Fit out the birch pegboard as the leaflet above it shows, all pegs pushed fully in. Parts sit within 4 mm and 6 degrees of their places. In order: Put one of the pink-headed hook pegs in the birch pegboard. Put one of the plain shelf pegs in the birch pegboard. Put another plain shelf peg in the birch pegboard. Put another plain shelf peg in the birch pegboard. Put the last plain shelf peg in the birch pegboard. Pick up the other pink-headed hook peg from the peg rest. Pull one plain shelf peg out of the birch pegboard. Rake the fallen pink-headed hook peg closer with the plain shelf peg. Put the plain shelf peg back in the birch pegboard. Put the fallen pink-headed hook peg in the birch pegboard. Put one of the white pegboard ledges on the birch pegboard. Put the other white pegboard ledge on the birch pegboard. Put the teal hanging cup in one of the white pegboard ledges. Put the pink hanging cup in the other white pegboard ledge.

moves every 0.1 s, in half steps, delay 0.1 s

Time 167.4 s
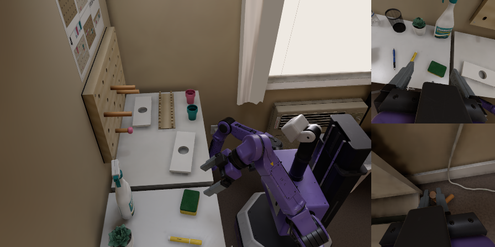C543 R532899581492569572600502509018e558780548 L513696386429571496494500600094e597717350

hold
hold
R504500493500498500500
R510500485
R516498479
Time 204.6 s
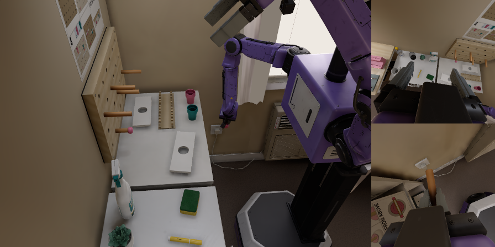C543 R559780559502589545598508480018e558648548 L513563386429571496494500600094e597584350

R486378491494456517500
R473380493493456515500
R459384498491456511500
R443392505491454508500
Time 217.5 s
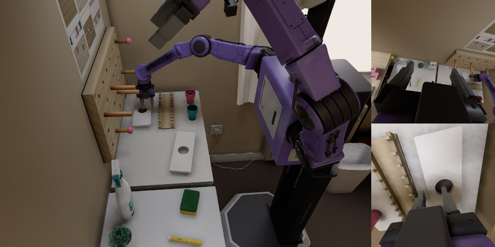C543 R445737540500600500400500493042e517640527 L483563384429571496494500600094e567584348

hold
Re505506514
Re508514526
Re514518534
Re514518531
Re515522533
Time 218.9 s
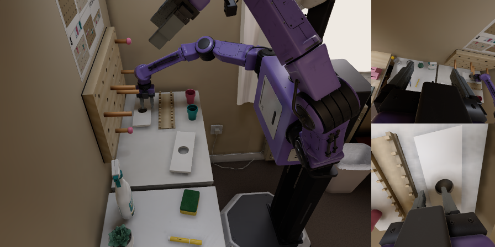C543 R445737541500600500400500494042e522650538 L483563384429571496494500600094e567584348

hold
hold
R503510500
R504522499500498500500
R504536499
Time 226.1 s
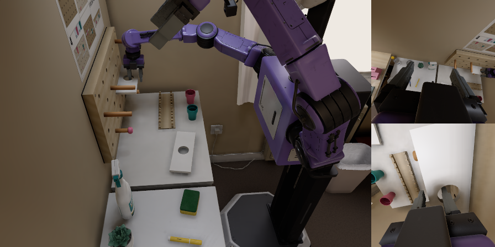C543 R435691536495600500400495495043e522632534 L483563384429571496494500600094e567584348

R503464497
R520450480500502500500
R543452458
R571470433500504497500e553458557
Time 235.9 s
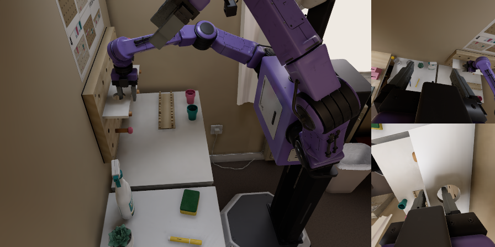C543 R439670469496600500400496495043e516620507 L483563384429571496494500600094e567584348

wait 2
R500482500
R504464501
R521450516504500501500
R545450534511498500500
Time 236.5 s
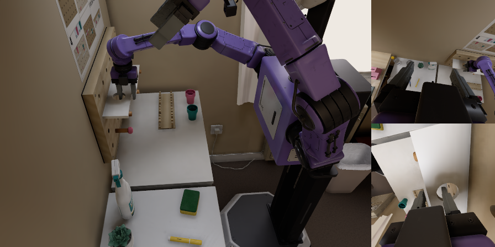C543 R440665470496600500400496495043e517618507 L483563384429571496494500600094e567584348

R573466560520496500500e540450581
R591486579524494499536
R602514590527492499500
R604534592528492500500
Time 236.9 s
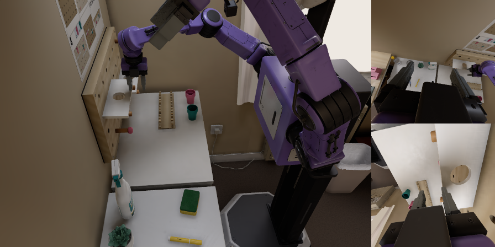C543 R451661479495599510400496492057e522611517 L483563384429571496494500600094e567584348

R599554587528494500500e554490593
R595566583528494500500e549502584
R588578582527494499500e542514574
R584586580527494499500e537518567
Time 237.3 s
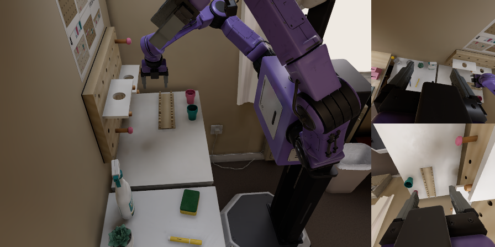C543 R469671494493596527401497487079e534609536 L483563384429571496494500600094e567584348

R580592576525494500500e532524558
R577596573525494500500e528528554
R574598570524494502500e523532547
R573600569524494502500e519536543
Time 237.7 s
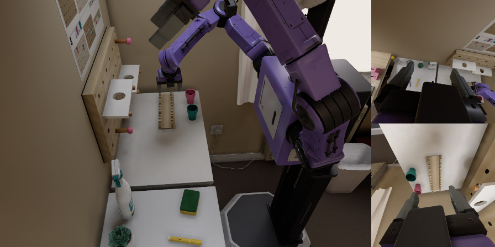C543 R482687507491591541401498483079e539613546 L483563384429571496494500600094e567584348

R569600567524494502500e515538538
R567602566524494502500
R566604564523496503500
R566604564523496503500
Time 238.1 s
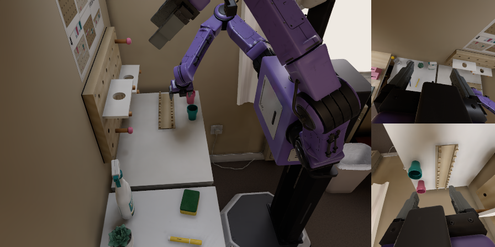C543 R493704518489585552402499480079e541620551 L483563384429571496494500600094e567584348

R560594559520496503500e500542520
R553584552518494502500e496540513
R542564540514496503500e496534510
R531548529510496502500
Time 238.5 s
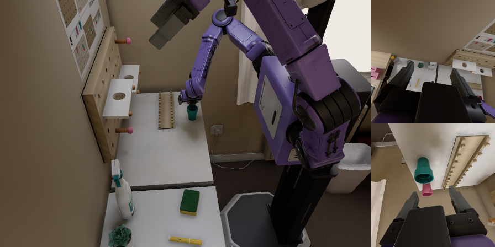C543 R501717526486579560403500478079e541625554 L483563384429571496494500600094e567584348

R518526516
R508512506503500500500
hold
R500500500
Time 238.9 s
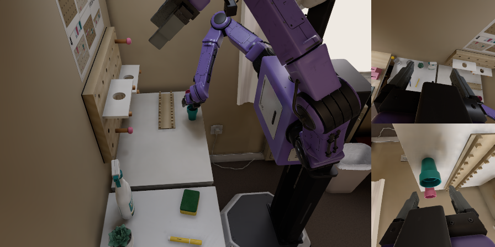C543 R504722529485577563403500477079e540628554 L483563384429571496494500600094e567584348

hold
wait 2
R503512500
R504524501
R504536501500498500500
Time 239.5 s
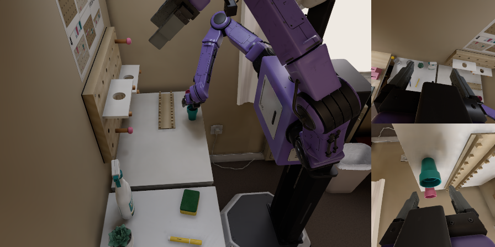C543 R504722529485577563403500477079e540628554 L483563384429571496494500600094e567584348

R501540501
R503540500
R503532500
R501520499
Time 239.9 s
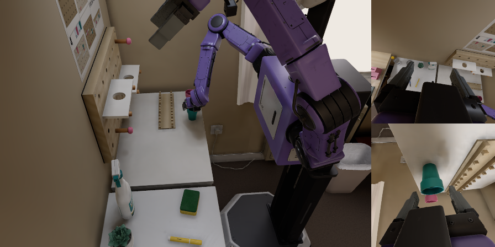C543 R505729529485576563403500476079e537630552 L483563384429571496494500600094e567584348

Re499510501
hold
hold
hold
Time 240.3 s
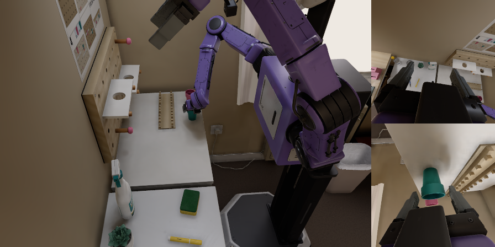C543 R505731529485577563403500476079e536632552 L483563384429571496494500600094e567584348

R500500500500500500460
R500500500500500500460
R500500500500500500460
R500500500500500500490
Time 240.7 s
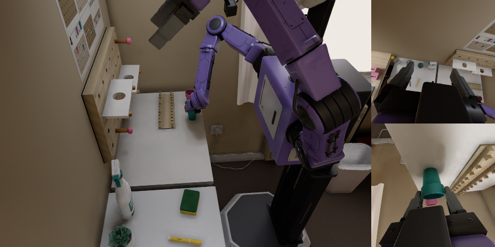C543 R505731529485577563403500476057e536632552 L483563384429571496494500600094e567584348

R500500500500500500490
R500500500500500500490
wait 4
R499484501
R493464501500496500500
R473438504500488500500
R452420505501480501500e545476529
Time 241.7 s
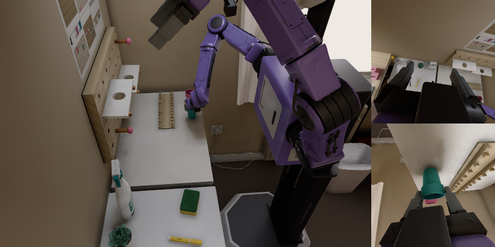C543 R504728529484577562403500475057e537631553 L483563384429571496494500600094e567584348

R431404506501470501500e555482533
R421394508501464501500e560488536
R414388509501462501500e559492535
R411386509501460501500e553496529
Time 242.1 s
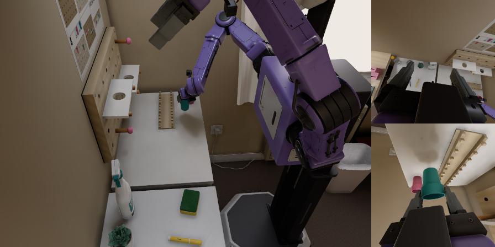C543 R492710530472577558410500457057e548627559 L483563384429571496494500600094e567584348

R408386509503460503500e545498523
R408388509503460503500e535504519
R405390509503458503500
R404394507501458501500
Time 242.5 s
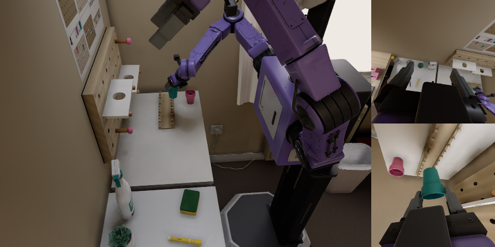C543 R476692532459576551422500437057e555627563 L483563384429571496494500600094e567584348

R398396507501456501500
R395402507500454503500
R387410507501452504500
R381420507501452504500
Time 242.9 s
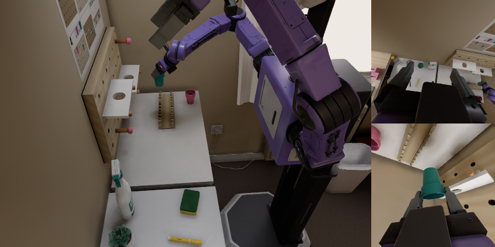C543 R462677533449576541438500422057e555625563 L483563384429570496494500600094e567584348

R375438507501452504500e468488478
R373454507500452503500e459494475
R378476507500454503500
R388492506499458504500
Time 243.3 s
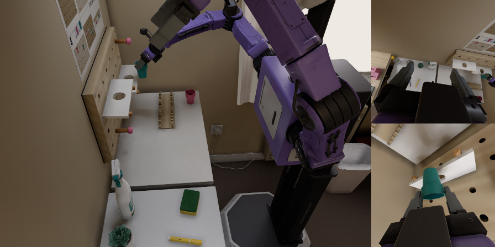C543 R441667535439575526461500408057e551623559 L483563384429570496494500600094e567584348

R412504505499468504500
R435506502499476504500
R463506500500486503500
R483504500
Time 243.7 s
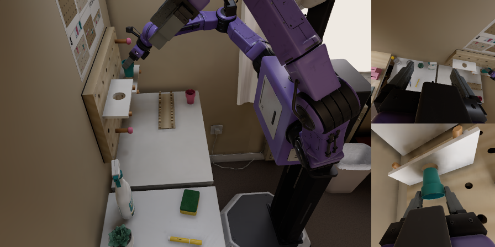C543 R427667536434574514478499402057e543623555 L483563384429571496494500600094e567584348

hold
hold
hold
hold
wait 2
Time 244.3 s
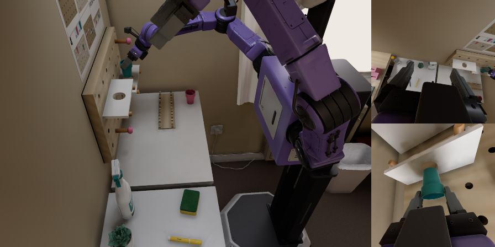C543 R425667536434574513480499402057e542623554 L483563384429571496494500600094e567584348

hold
R503516500
R506534500
R504552501
R501560501
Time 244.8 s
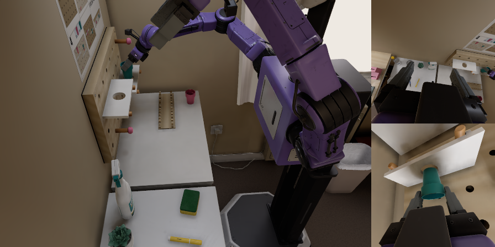C543 R426670536434574513480499402057e542624554 L483563384429571496494500600094e567584348

R499558499
R499554499
R499542499
R500530500
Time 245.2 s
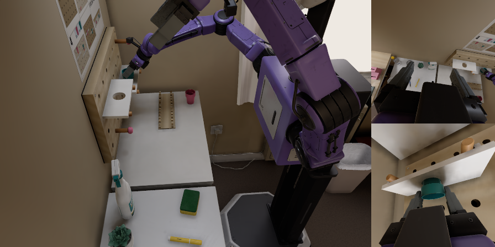C543 R426681536434574513480499402057e541626554 L483563384429571496494500600094e567584348

R500518500
hold
hold
hold
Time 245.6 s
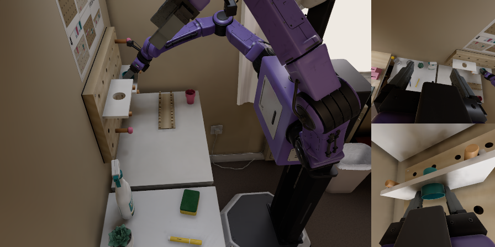C543 R426683536434574513480499402057e541627554 L483563384429571496494500600094e567584348

R500500500501500499521
Re497506500
hold
hold
hold
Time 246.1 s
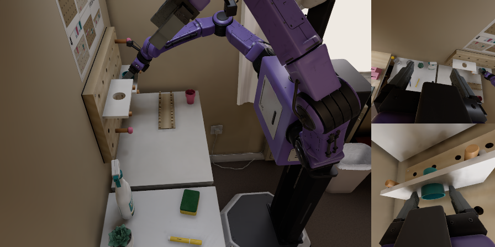C543 R426683536434574513480500402078e540628554 L483563384429571496494500600094e567584348

hold
R511488497
R527476496500502500500
R547470499500510500500
R566476505500520500500
